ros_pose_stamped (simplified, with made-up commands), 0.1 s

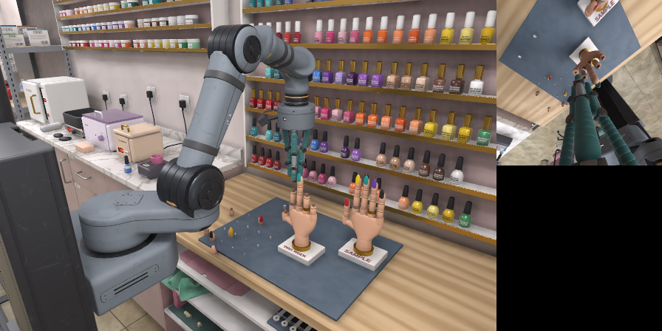R 546 -87 246, 1 -1 -100, 0 -100 1, 16. Base. Camera -187 -622 620, 67 65 -36, 69 -72 -2
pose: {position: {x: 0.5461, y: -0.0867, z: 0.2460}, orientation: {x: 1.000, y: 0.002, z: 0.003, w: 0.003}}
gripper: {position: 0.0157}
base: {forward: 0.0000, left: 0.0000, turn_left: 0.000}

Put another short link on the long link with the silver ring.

pose: {position: {x: 0.5390, y: -0.0905, z: 0.2420}, orientation: {x: 1.000, y: -0.011, z: -0.001, w: 0.005}}
gripper: {position: 0.0093}
base: {forward: 0.0000, left: 0.0001, turn_left: 0.000}
